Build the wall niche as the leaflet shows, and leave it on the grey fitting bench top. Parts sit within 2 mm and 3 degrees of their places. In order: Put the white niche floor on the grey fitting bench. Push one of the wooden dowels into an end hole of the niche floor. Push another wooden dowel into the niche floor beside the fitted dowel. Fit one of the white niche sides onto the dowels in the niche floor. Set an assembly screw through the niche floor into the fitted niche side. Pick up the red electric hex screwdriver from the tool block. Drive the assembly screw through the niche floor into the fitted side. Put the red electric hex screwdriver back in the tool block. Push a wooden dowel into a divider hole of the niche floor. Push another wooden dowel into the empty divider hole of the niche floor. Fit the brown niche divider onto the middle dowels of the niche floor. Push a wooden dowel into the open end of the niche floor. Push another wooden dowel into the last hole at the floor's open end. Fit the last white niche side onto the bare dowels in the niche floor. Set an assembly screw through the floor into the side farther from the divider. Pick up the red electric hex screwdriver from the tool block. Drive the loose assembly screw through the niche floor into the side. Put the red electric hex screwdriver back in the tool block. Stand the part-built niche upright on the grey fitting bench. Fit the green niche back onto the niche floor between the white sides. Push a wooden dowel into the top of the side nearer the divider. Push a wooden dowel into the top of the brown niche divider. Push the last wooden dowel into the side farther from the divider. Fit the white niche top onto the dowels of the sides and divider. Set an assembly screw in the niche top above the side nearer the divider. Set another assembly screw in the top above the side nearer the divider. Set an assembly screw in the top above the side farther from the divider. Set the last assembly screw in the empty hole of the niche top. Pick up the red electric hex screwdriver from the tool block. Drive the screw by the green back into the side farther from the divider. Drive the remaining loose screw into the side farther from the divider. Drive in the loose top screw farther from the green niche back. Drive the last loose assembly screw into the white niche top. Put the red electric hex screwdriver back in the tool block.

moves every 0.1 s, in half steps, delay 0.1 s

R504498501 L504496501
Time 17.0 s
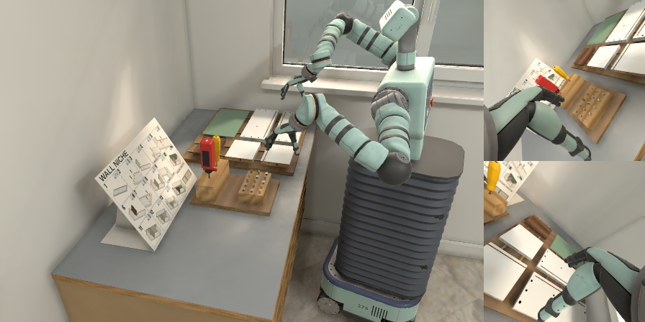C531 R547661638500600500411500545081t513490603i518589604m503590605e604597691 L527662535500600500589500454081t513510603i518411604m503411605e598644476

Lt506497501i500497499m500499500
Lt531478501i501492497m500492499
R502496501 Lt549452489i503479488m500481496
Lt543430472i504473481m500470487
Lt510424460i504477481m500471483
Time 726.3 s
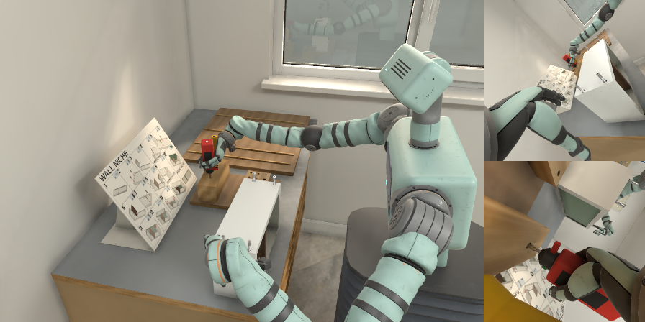C531 R456684550409534476525500403017t514520605i519553603m504546598e557664559 L479665412491597524534526410081t512510603i520411604m505410606e542672355

Ri497480489m501484485
Ri496480489m501485485
Rm501486484
hold
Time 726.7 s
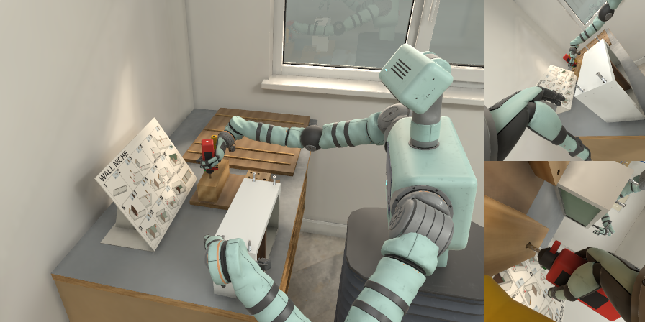C531 R456684550409534476525500403016t514518606i520551601m504541592e557665559 L479665411491597524534526410081t512510603i520411604m505410606e542672355

hold
R503494497500504500500
R503494497500508500500
R502492499498510499500
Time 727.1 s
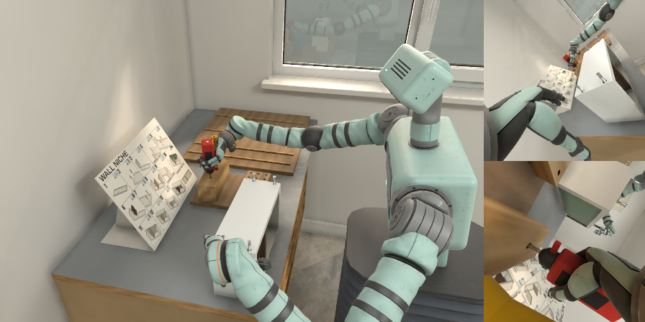C531 R456684550409534478524501403015t514518606i518550600m504541591e558665560 L479665412491597524534526410081t512510603i520411604m505410606e542672355

R504492499498508499500
R504492499500508500500
R502492499498508499500
R502492499498508499500
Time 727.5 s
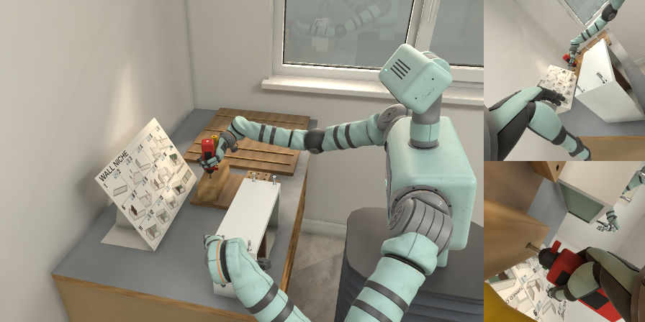C531 R456684551407534484518501402015t514518606i518550600m504541591e561668561 L479665412491597524534526410081t512510603i520411604m505410606e542672355

R504488499500508500500
R504478499500508500500
R502464499498508499500
R502446499498508499500
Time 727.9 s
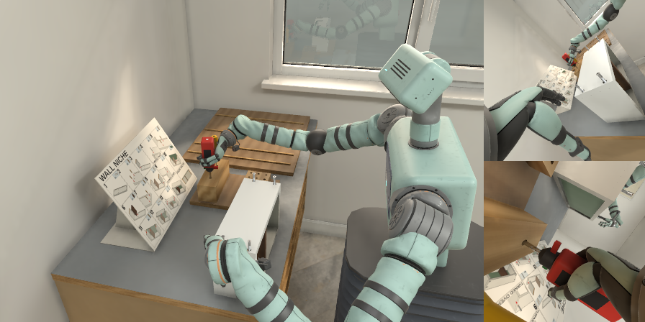C531 R456681551407534489512501401015t514518606i518550600m504541591e563670562 L479665412491597524534526410081t512510603i520411604m505410606e542672355

R504432499498506499500e501478519
R504426499498504499500e497470520
R504426499
R504422499500498500500
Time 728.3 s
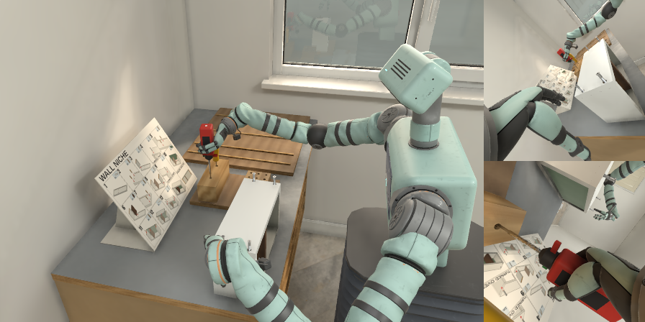C531 R456667551406534493508500400015t514518606i518550600m504541591e564666566 L479665412491597524534526410081t512510603i520411604m505410606e542672355

R505416497500494500500
R513416481
R522422462500500500500
R534432441501508498500
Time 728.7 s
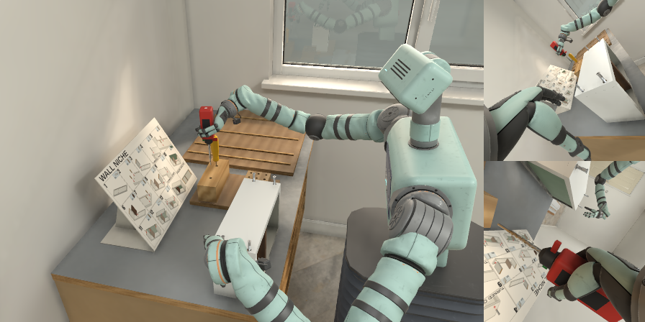C531 R457650548407534491510500401015t515518606i518550600m504541591e562659569 L479665412491597524534526410081t512510603i520411604m505410606e542672355

R546444421501514498500
R551450414500514500500
R549452416500514500500
R543456422501512498500
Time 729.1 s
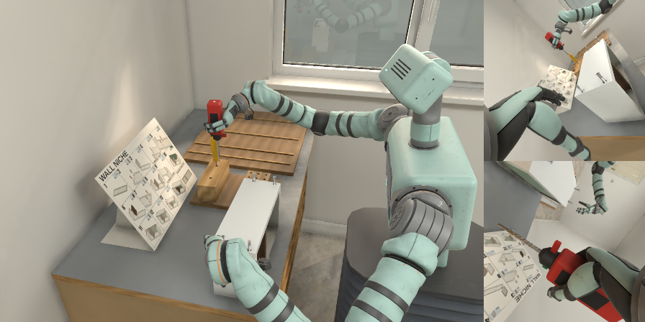C531 R467638531406535501500501400015t515518606i518550600m504541591e566657574 L479665411491597524534526410081t512510603i520411604m505410606e542672355

R538460434499510498500
R529470452498508499500
R521478468500506500500
R512488485
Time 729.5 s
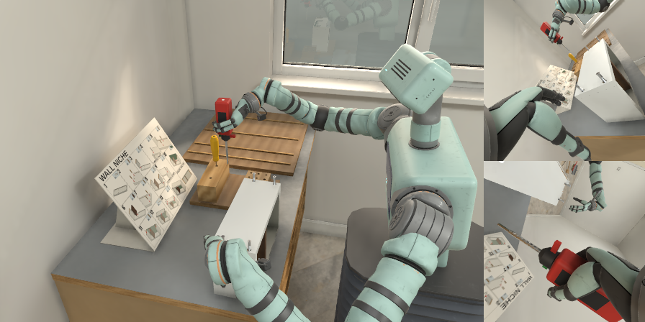C531 R474631518407535508491501400015t515518606i518550600m504541591e565652574 L479665411491597524534526410081t512510603i520411604m505410606e542672355

hold
hold
hold
hold
B499500500
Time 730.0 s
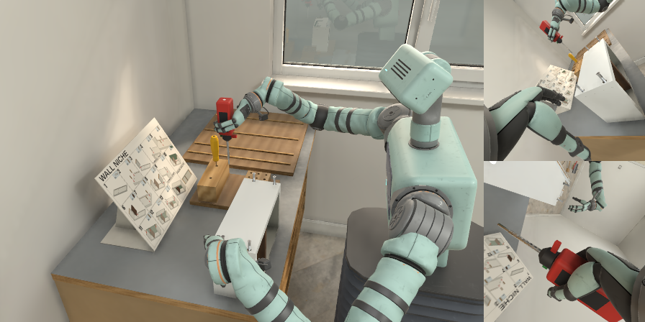C531 R474631517407535509491501400015t515518606i518550600m504541591e564652574 L479665411491597524534526410081t512510603i520411604m505410606e542672355

B491500500
B476500500
R515490498500500500500 B463501500
B458501500
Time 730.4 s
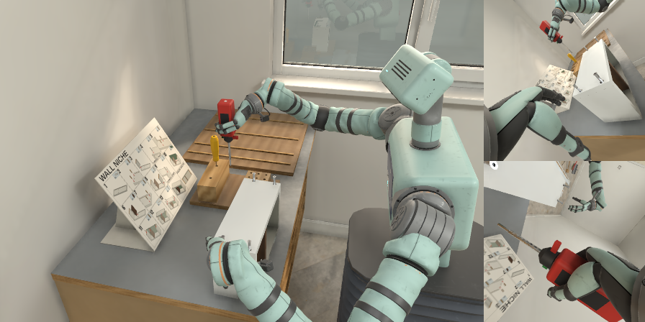C531 R477632517407536509491501400015t515518606i518550600m504541591e569652573 L482667411492597524534525410081t512510603i520411604m505410606e547672354

R516488496 B463501500
B476501500
hold
hold
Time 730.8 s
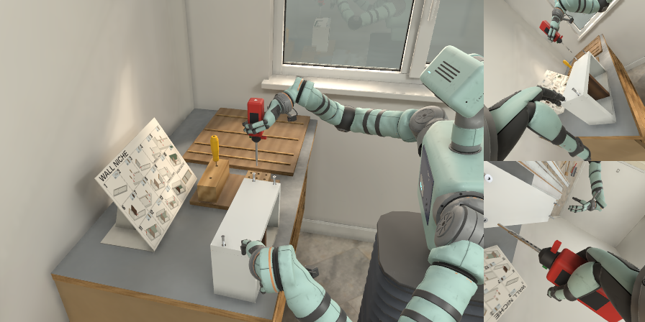C531 R498629511407534509491502400015t515518606i518550600m504541591e584652569 L502664405489596524534527410081t512510603i520411604m505410606e561672350

hold
hold
hold
hold
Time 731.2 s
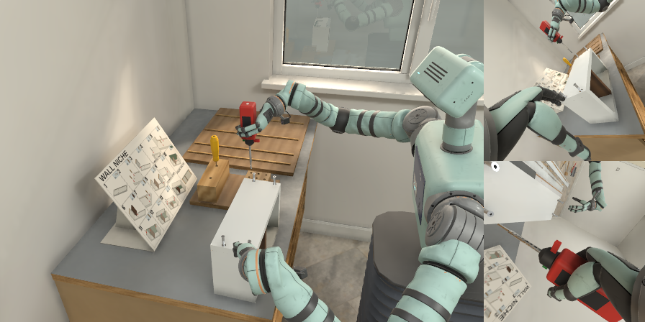C531 R492632512407536509491501400015t515518606i518550600m504541591e583652569 L497666407491597524534525410081t512510603i520411604m505410606e561672350

hold
hold
hold
hold
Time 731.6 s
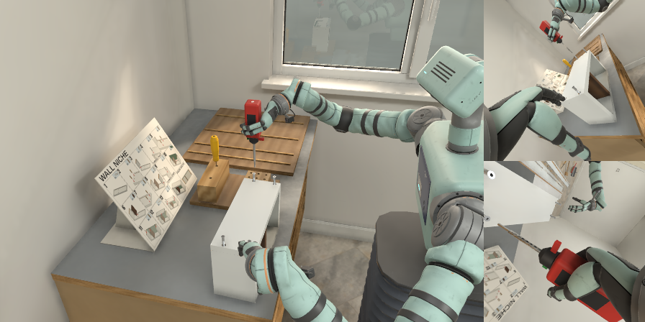C531 R494631512407536509491501400015t515518606i518550600m504541591e584652569 L499665406490597524534526410081t512510603i520411604m505410606e561672350

R506500500 L510500503498502508500t500496501i500509501m500504499
R508504500 L517504505498504516500t500491501i500514501m500510499
L521508508496504522500t500487501i500515501m500511500
L523512508493506525500t500487500i500513500m500513500
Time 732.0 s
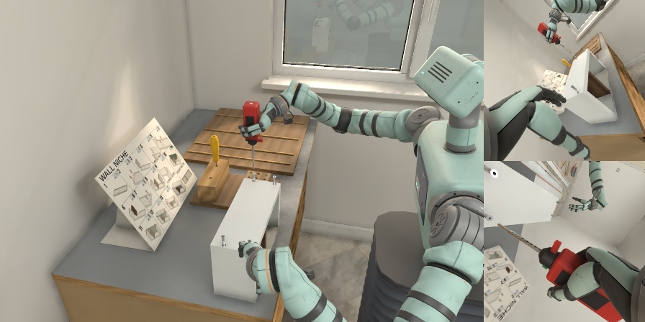C531 R494632512407536509491501400015t515518606i518550600m504541591e584652569 L500666407485596523531527409077t512506604i520419605m505415605e563675350

L524516510495508528500t500489500i500511500m500512500
L524518510494508530500t500489500i500505500m500512500
L526518511494508531500t500494500i500503500m500505500e532550529
L526518511494508531500t500496500m500504500e535550534
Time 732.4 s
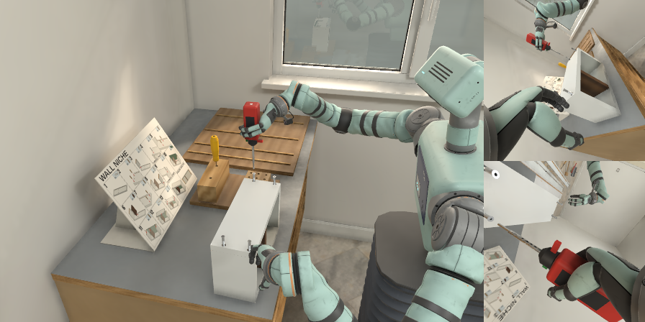C531 R494632512407536509491501400015t515518606i518550600m504541591e584653569 L504670409466592520521528406047t512492605i520433605m505430605e570684353

L526518511492508529500i500502500m500501500e537546532
L526518511492508529500t500494500i500504500m500503500
L524520512494508531500t500499500i500501500m500501500
L523520514494508531500t500495500i500502500m500503500
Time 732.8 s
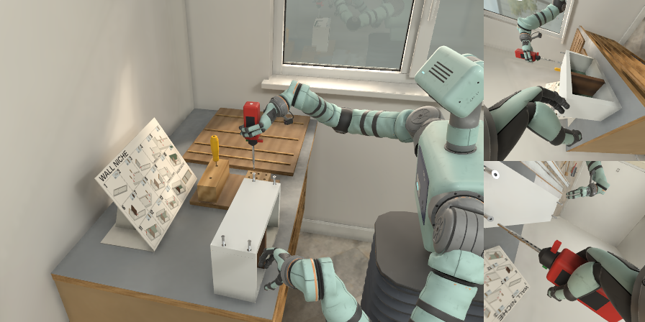C531 R494632512407536509491501400015t515518606i518550600m504541591e584653569 L508675411447583518508527404040t513487605i520435605m505434605e579694360

L524522525494508530500t500501500i500499500m501500500
L524524535494508530500i500499500m501500500e551542567
L523528545494508530500m500499500e553540580
L523530554494508530500e559530567
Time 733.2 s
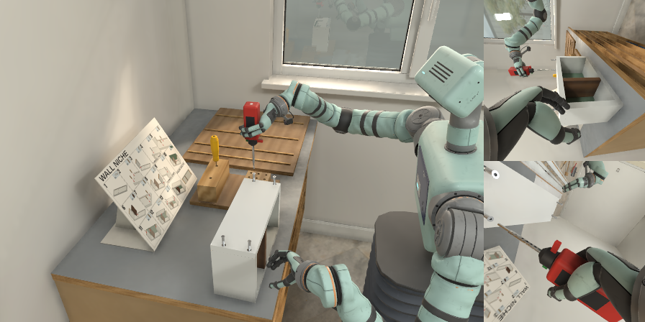C531 R494632512407536509491501400015t515518606i518550600m504541591e584652569 L512680416429568519496523403037t512485605i520436605m506435605e590704372

L524530558492508531500e562520539
R502496499 L524530558494508531500e563510521
L523530556494508531500e560504509
L523532556494508531500e552500499
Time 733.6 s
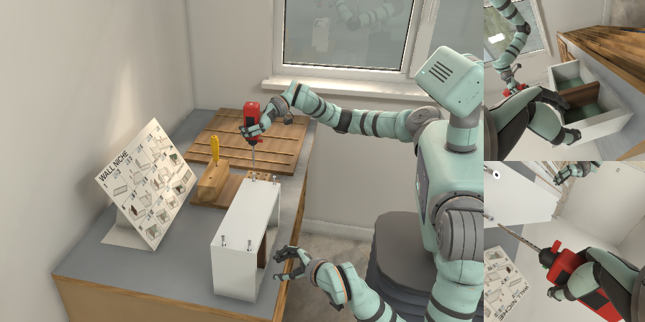C531 R494632512407536509491501400015t515518606i518550600m504541591e584653569 L517687429416551520486516402039t512486605i520435605m505435605e604709383

L522532558494508530500e544496491
L520530557494508530500e531494483
L519528553495508528500e520494478
L519526544495508526500e510496478
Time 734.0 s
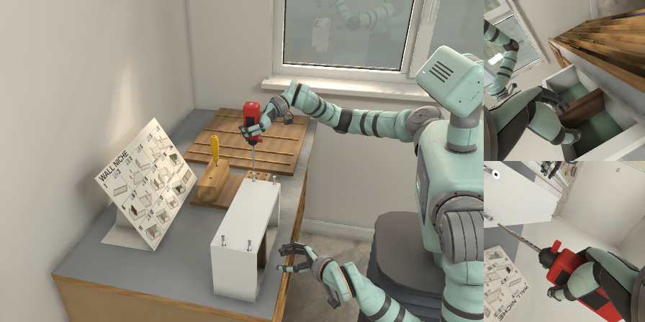C531 R494632512407536509491501400015t515518606i518550600m504541591e584653569 L520693442408531523478507403039t512486605i520435605m505434605e615708382

L514520533497506518500e504496486
L507514522497504512500
L491514518
L473518518
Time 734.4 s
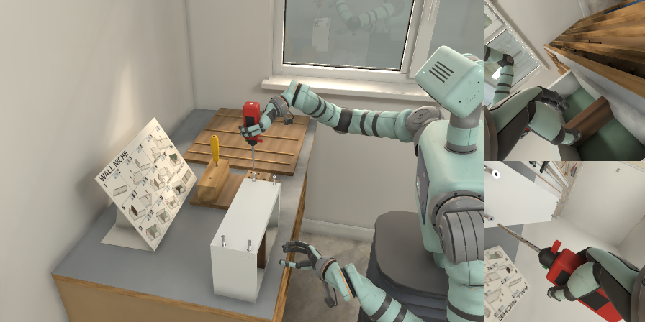C531 R494632512407536509491501400015t515518606i518550600m504541591e584653569 L523698450405518525474500403039t512486605i520435605m505434605e617708380

L453528523
L446530525e444506516
L462508517e458504518
L486478505e474500504
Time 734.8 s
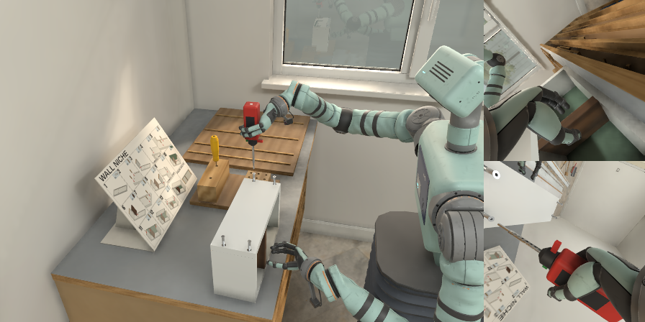C531 R494632512407536509491501400015t515518606i518550600m504541591e584653568 L513704456405517526474500404039t512486605i520435605m505434605e607709382

L520450489e497496487
L545434477e522498485
L546450481e529500493
L533478494e522500502
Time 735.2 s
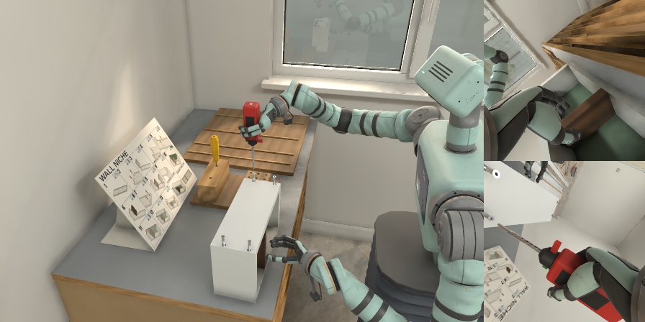C531 R494632512407536509491501400015t515518606i518550600m504541591e584653569 L516696454405518526474500404039t512486605i520435605m505434605e607709381

L507512512e508502508
L488538524e491502512
L484538523e487502509
L490526514e490502506
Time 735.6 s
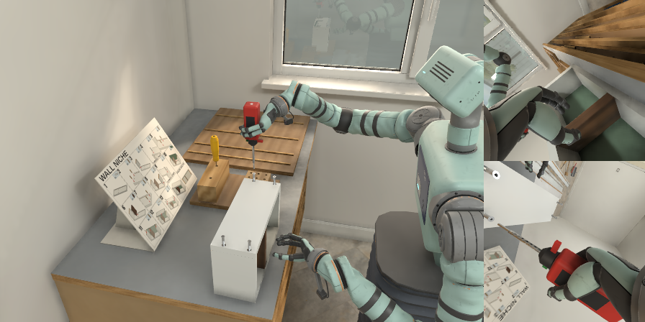C531 R494632512407536509491501400015t515518606i518550600m504541591e584653569 L518698456405518526474500403039t512486605i520435605m505434605e610709382

L498512506e495502503
Le496500501
L502496499
hold
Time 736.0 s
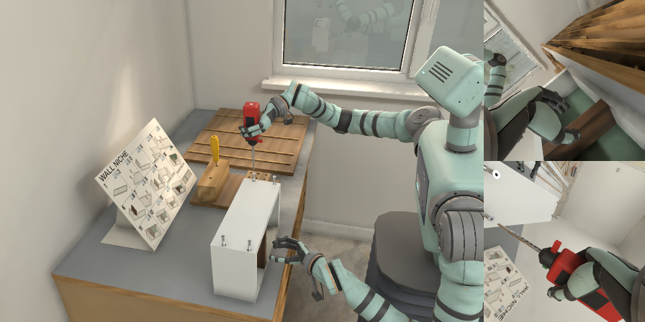C531 R494632512407536509491501400015t515518606i518550600m504541591e584653569 L517702458405518526474500404039t512486605i520435605m505434605e609709383

hold
hold
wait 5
R505496497
L503496497
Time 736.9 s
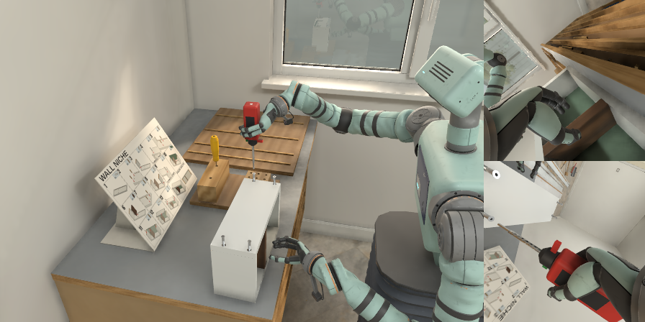C531 R494632512407536509491501400015t515518606i518550600m504541591e584653569 L517701458405518526474500404039t512486605i520435605m505434605e608709383

hold
hold
hold
L482502504500502500500
R502494499 L464504509
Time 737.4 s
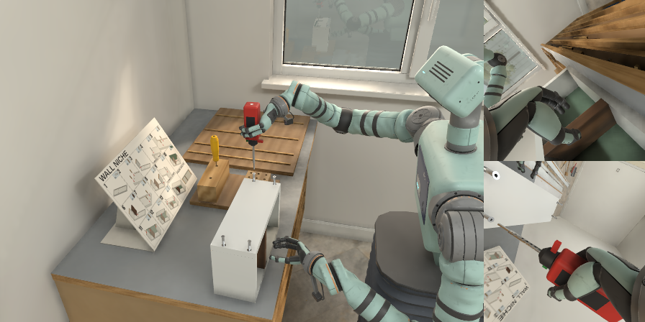C531 R494632512407536509491501400015t515518606i518550600m504541591e584653569 L517701458405518526474500404039t512486605i520435605m505434605e609709383

L456504511e452500510
L456506511e454498511
L464504509e461496508
L473500507e469496506
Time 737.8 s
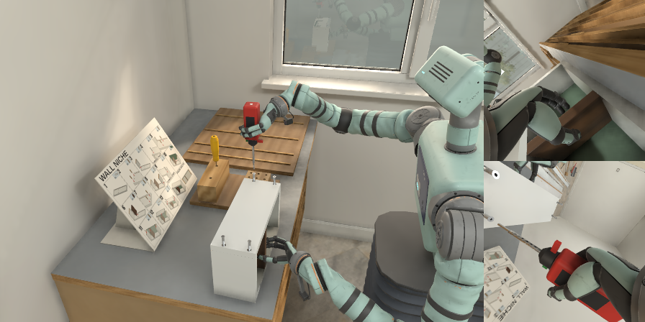C531 R494632512407536509491501400015t515518606i518550600m504541591e584653569 L507703460405518527473500404039t512486605i520435605m505434605e599709384

L487498503e482498506
Le493500502
hold
hold
Lt500497500i500503500m500503500
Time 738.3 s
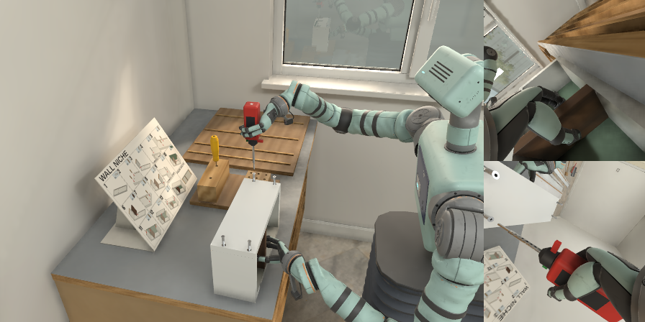C531 R494632512407536509491501400015t515518606i518550600m504541591e584653569 L503704461405518527473500404039t512486605i520435605m505434605e595708384

Lt500495500i500505500m500505500
Lt500495500i500505500m500505500
Lt500495500i500505500m500505500
Lt500495500i500505500m500505500
Lt500495500i500505500m500505500
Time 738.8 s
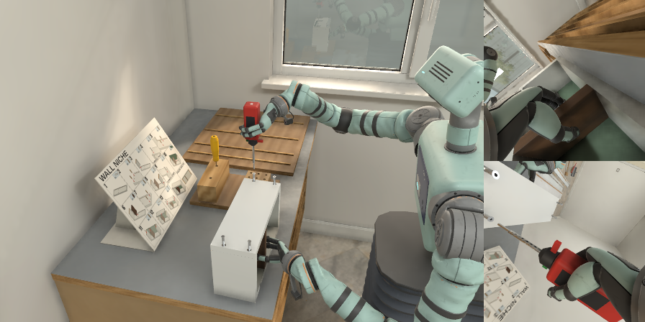C531 R494632512407536509491501400015t515518606i518550600m504541591e584653569 L503704461405518527473500404029t513482605i520440605m505440605e595708384

Lt500495500i500505500m500505500
Lt500495500i500505500m500505500
Lt500495500i500505500m500505500
Lt500495500i500501500m500501500
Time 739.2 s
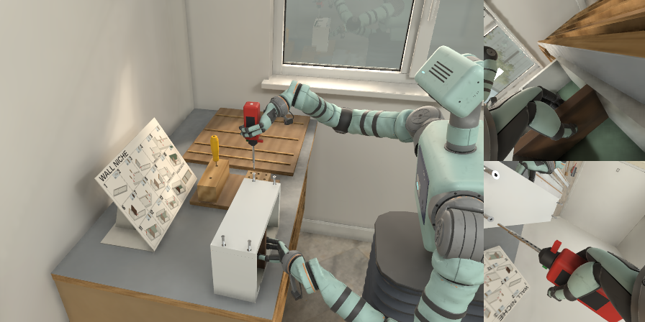C531 R494632512407536509491501400015t515518606i518550600m504541591e584653569 L503704461405518527473500404017t513476605i520446606m505446605e595708384

Lt501491497i499505498m500504498
Lt503474489i498513495m499512494
Lt506461476i496522490m499520489
Lt507458472i496524488m499522487
Lm499522487
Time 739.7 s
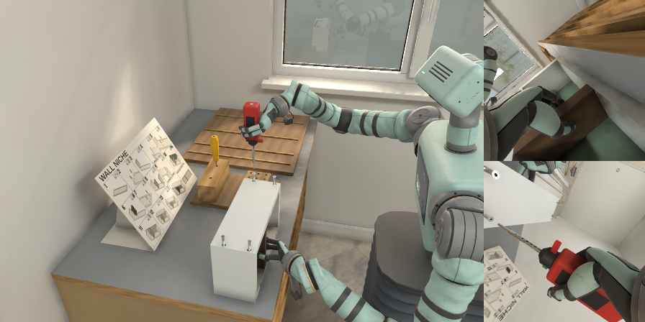C531 R494632512407536509491501400015t515518606i518550600m504541591e584653569 L503704461405518527473500404012t513472604i521448605m504448605e595708384

hold
Li496524489
Lm498522488
hold
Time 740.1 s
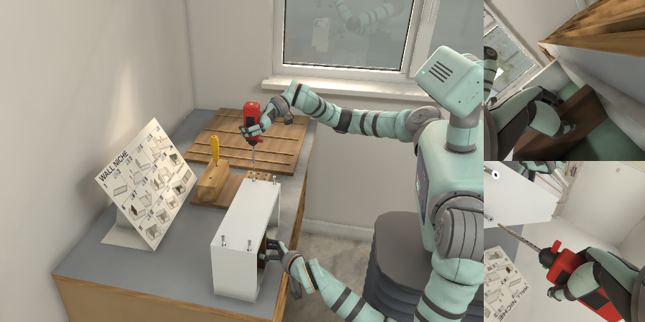C531 R494632512407536509491501400015t515518606i518550600m504541591e584653569 L503704461405518527473500404011t513472604i519448605m506448605e595708384

L502498501
L502500501
L502502501
L502506501
L502508499
L502506499500500500500
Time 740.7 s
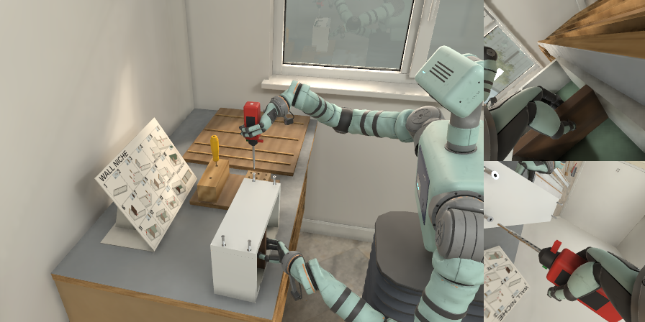C531 R494632512407536509491501400015t515518606i518550600m504541591e584653569 L503704461405517527473500404011t512472604i519448605m505448605e594708384

hold
hold
hold
R502504499
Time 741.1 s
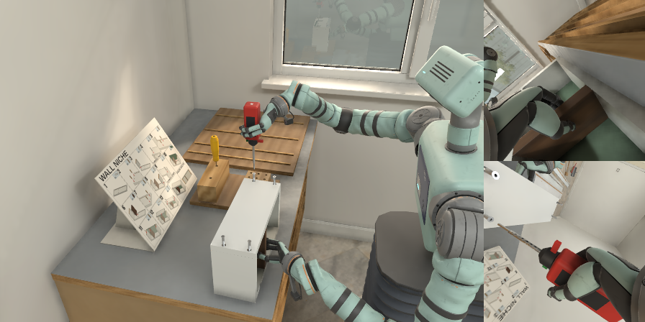C531 R494632512407536509491501400015t515518606i518550600m504541591e584653569 L503704461405517527473500404011t511472604i519448605m505448605e594708384

R504512499502500499500
R504512499
R502508499502500499500
R502504499
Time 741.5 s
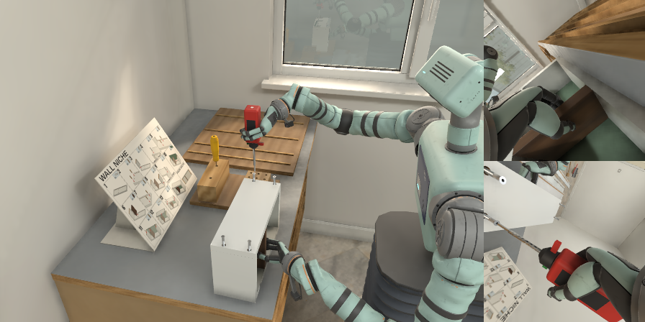C531 R495635512407536509491502400015t515518606i518550600m504541591e585654569 L503704461405517527473500404011t511472604i519448605m505448605e594708384

R501500498
R501498498
R501498496
R501498498
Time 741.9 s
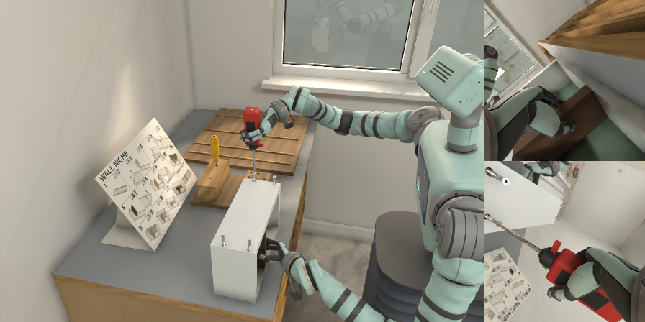C531 R494636512407536510491503400015t515518606i518550600m504541591e585654569 L503704461405517527473500404011t511472604i519448605m505448605e594708384

hold
R501498498
R501498496
R501498496
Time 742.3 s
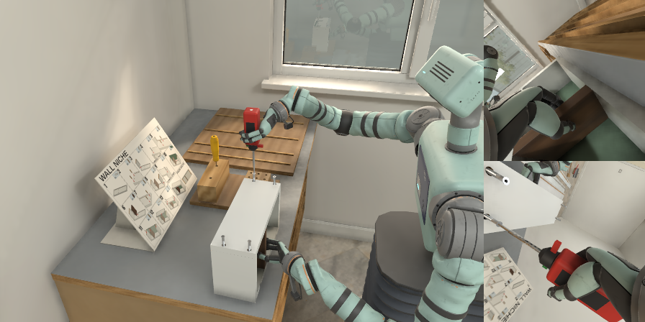C531 R494636512407536509491503400015t515518606i518550600m504541591e585655568 L503704461405517527473500404011t511472604i519448605m505448605e594708384

R499498498
R499500498
hold
R501502498
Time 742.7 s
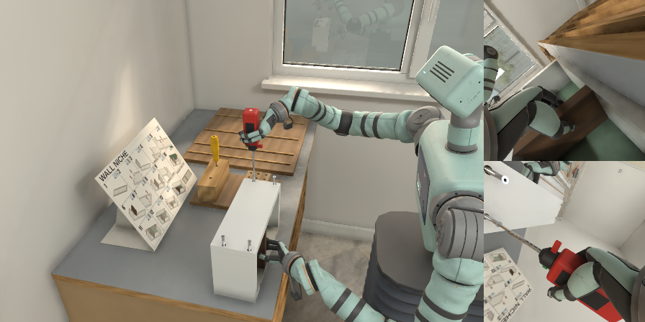C531 R494637511407536509491503400015t514518606i518550600m504541591e584655568 L503704461405517527473500404011t511472604i519448605m505448605e594708384

R498502499
hold
R501504498
hold
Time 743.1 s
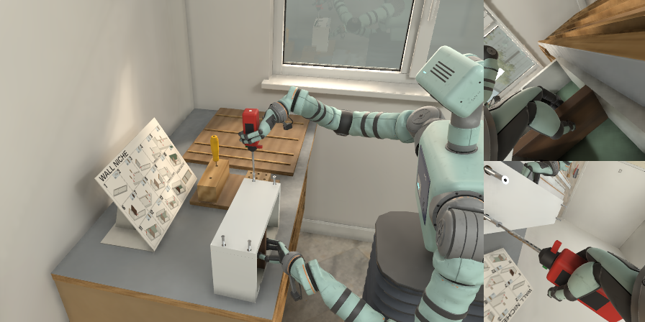C531 R493637511407537509491503400015t514518606i518550600m504541591e584655568 L503704461405517527473500404011t511472604i519448605m505448605e594708384

R502502501
hold
R501504502
hold
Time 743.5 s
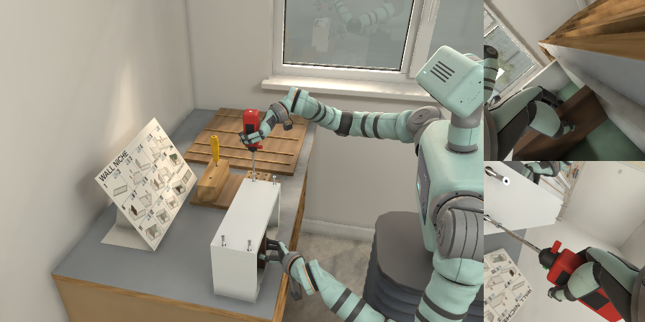C531 R494637511407536509491503400015t514518606i518550600m504541591e584655568 L503704461405517527473500404011t511472604i519448605m505448605e594708384

R501506502
R501506502
R501506504
hold
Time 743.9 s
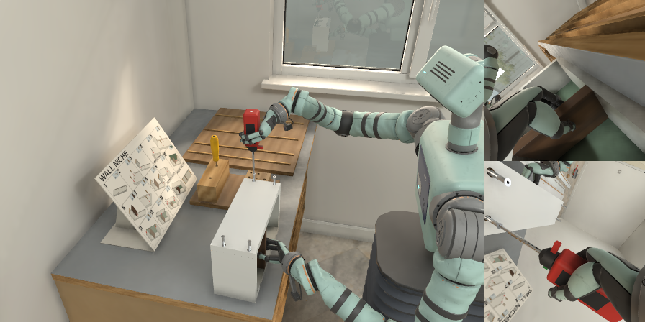C531 R494638511407536509492503400015t514518606i518550600m504541591e585655568 L503704461405517527473500404011t511472604i519448605m505448605e594708384

R499506502
R500506500
hold
hold
